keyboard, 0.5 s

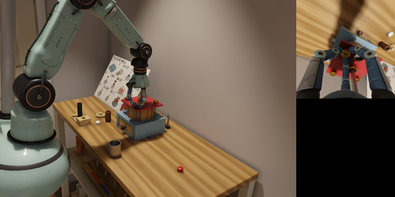R -21 472 1145, 0 100 0, -52 0 85, 19, tips 0 -17 146, 15 9 146, -15 10 146. Base. Camera 641, 2 36 93, 100 -5 0

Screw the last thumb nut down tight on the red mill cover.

> e64 x15
